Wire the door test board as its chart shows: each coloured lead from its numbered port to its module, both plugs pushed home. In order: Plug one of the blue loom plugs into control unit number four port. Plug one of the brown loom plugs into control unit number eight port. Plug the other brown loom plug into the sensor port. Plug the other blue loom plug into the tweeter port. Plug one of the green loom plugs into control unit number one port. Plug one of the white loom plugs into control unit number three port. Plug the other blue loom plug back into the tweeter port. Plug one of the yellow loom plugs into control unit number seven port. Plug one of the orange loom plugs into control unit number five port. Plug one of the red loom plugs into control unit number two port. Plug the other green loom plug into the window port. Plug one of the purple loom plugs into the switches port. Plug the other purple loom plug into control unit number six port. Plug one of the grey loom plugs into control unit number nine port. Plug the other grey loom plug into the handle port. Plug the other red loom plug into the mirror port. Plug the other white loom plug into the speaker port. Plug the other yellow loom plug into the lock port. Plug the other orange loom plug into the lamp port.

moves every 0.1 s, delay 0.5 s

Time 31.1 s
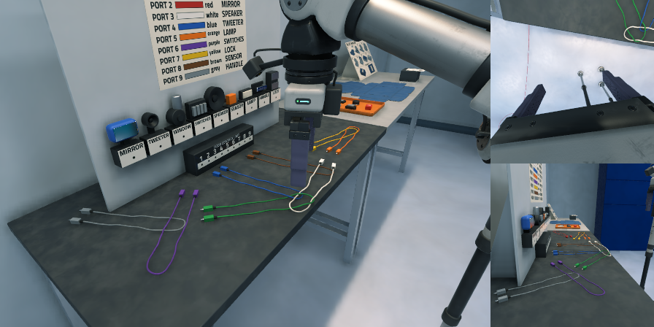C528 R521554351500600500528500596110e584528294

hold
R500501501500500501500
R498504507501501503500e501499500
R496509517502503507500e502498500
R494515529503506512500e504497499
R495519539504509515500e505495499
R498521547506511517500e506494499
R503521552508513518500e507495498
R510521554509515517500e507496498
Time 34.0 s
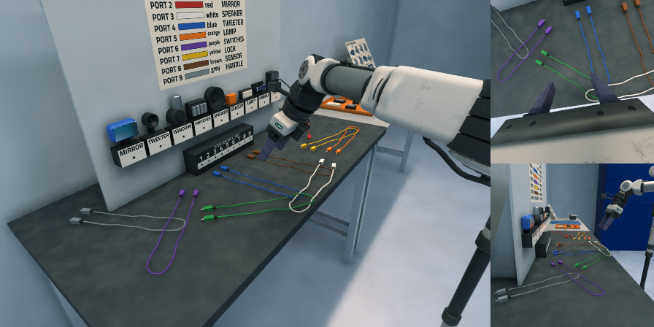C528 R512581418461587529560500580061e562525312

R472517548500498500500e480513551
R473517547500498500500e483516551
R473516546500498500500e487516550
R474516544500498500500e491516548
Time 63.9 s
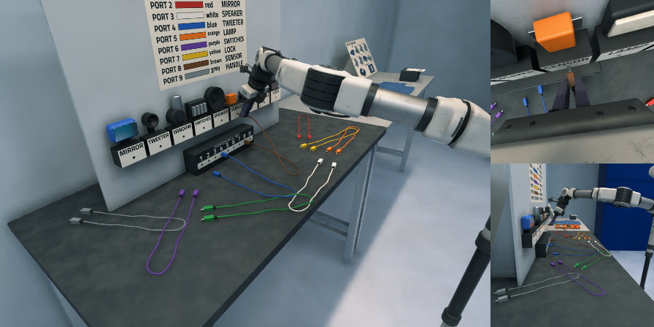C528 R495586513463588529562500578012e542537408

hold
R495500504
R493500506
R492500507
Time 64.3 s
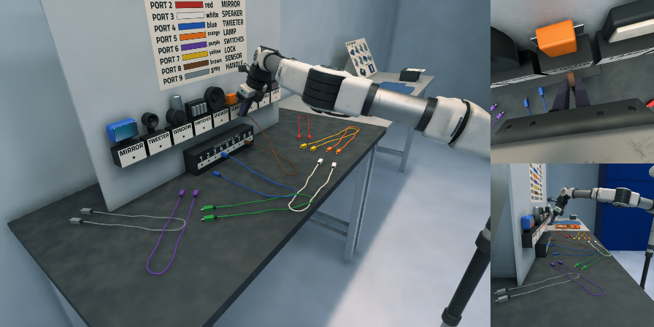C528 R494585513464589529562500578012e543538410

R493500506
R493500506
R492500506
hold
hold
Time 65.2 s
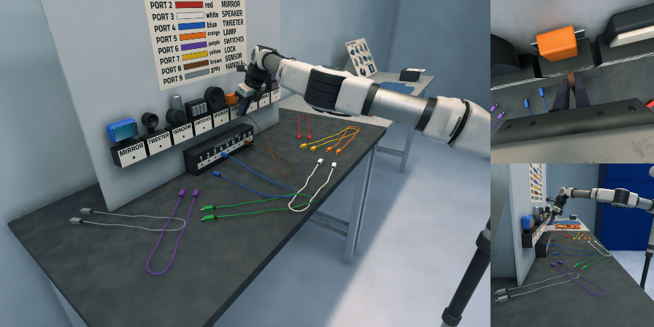C528 R493585514465590527562500578012e545539413

hold
R501499500500500499515
hold
hold
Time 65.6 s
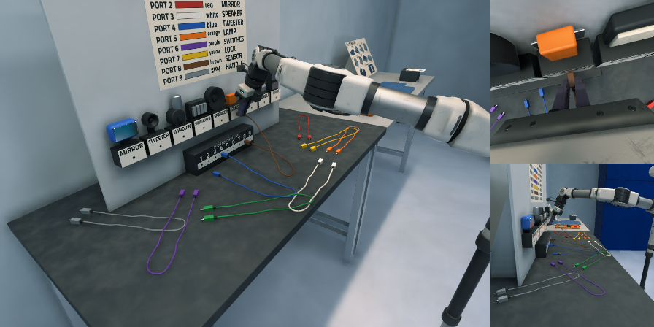C528 R493585514464589528562500578012e544537411

hold
hold
hold
R500498499
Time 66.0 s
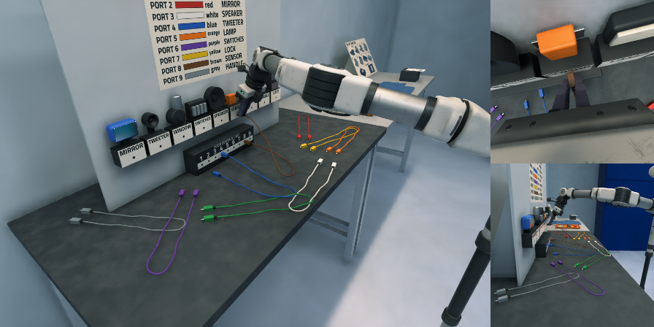C528 R493585514463588529562500578012e543537411

R504488496
R508478492
R509475481
R506482470499501500500
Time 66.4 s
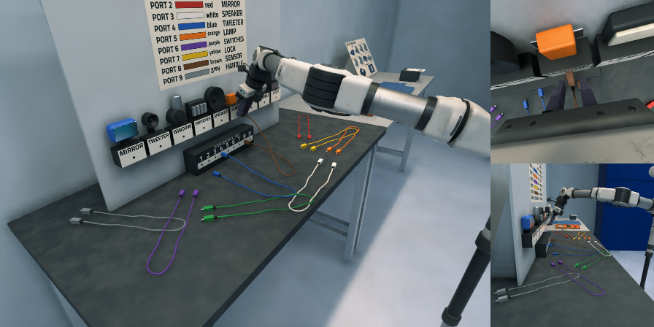C528 R494585514463588529562500578027e544537411

R493499462e487492460
R481517460500501500500e486502460
R473528459e486510461
R472529460e488514463
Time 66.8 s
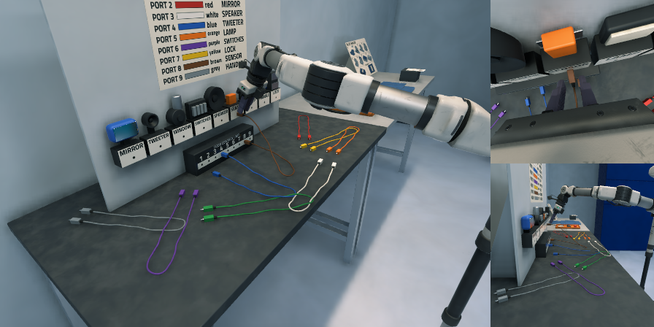C528 R495582513463588529562499578027e543535408

R472528460500501500500e490515465
R473528460e492515467
R473528461500501500500e494515469
R474527463e495515473
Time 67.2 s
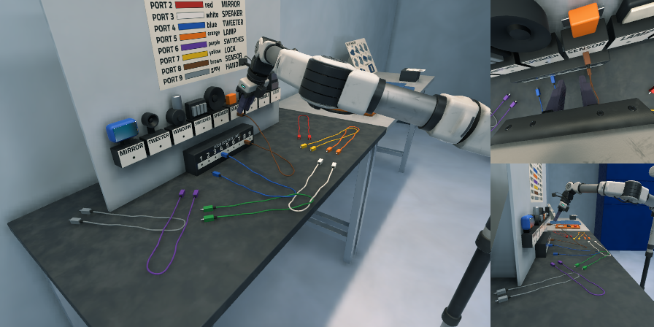C528 R494579498463588530563500578027e538532393

R477525467500501500500e497514475
R481523472
R487520481
R493518489
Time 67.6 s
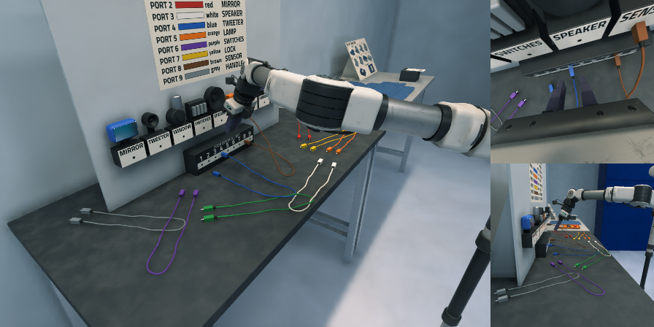C528 R483591482463588530564500577027e535538378

R497513496
R499509499
R500505500
hold
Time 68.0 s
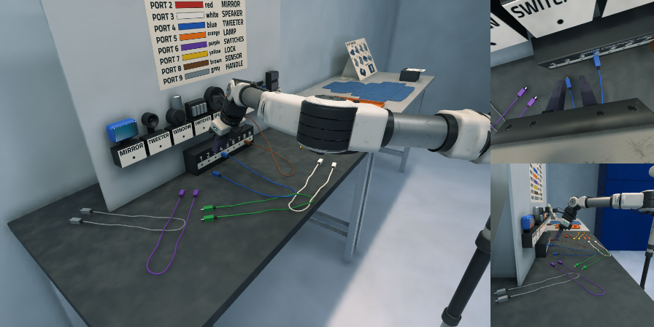C528 R473601468464588531565500576027e533544368

hold
hold
hold
R500513500500499500500
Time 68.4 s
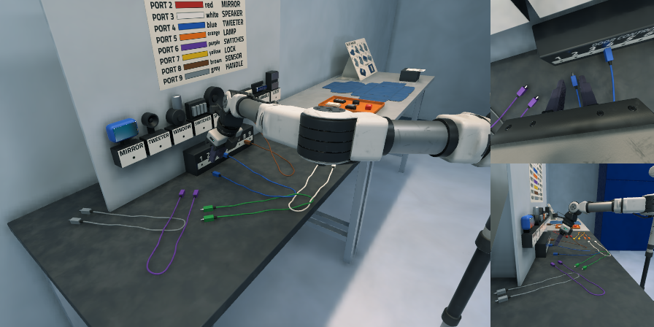C528 R472607465464588531565500576027e533547366

R501525499500497500500e499508503
R501529499
R501522499500498500500
R500517499
R500512499
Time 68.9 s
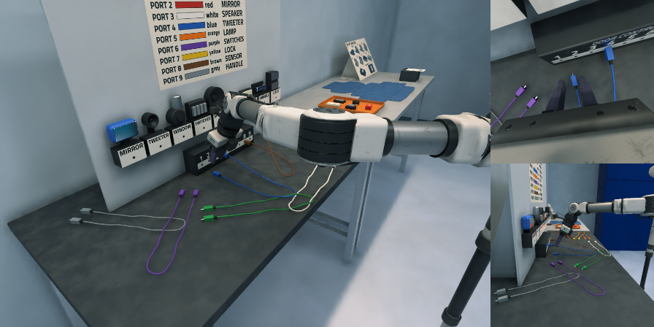C528 R472608465464588531565500576027e533548366

R500508499
R500504500
R500502500
hold
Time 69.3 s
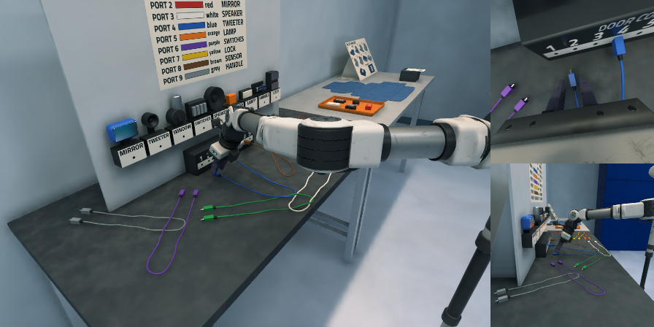C528 R472619464463588529562500578027e533552366

hold
hold
R500500500500500500473
hold
